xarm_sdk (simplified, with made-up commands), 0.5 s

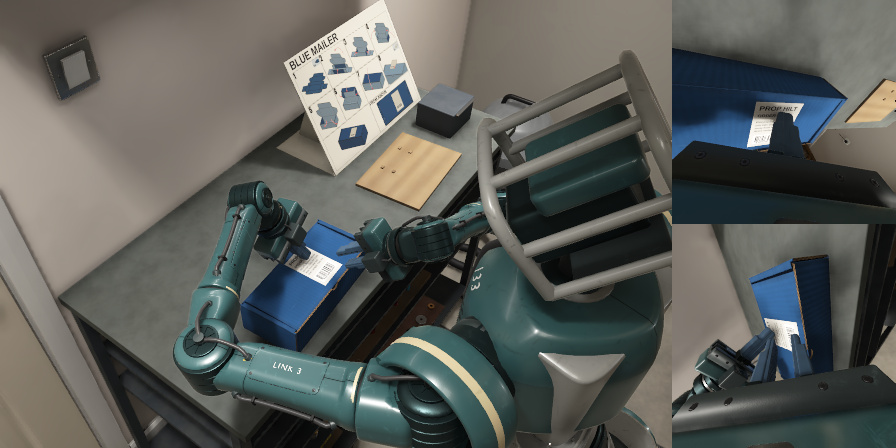R 416 15 118, 74 21 -64, -62 -18 -77, 20. L 502 55 90, -10 -45 -89, 33 -86 40, 0. Base. Camera -133 565 979, 52 -49 -70, -68 -73 1
right.set_servo_cartesian([415.9, 14.8, 118.2, -129.8, 0.1, -73.9])
right.set_gripper_position(157)
left.set_servo_cartesian([501.6, 55.3, 90.4, 155.8, 13.6, 15.1])
left.set_gripper_position(0)
base.move(0.0, 0.0, 0.0)

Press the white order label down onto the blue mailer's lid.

right.set_servo_cartesian([437.3, -77.1, 138.6, -129.8, 0.1, -74.2])
right.set_gripper_position(365)
left.set_servo_cartesian([476.2, 49.2, 97.1, 156.1, 13.7, 15.2])
left.set_gripper_position(2)
base.move(0.0, 0.1, 0.0)
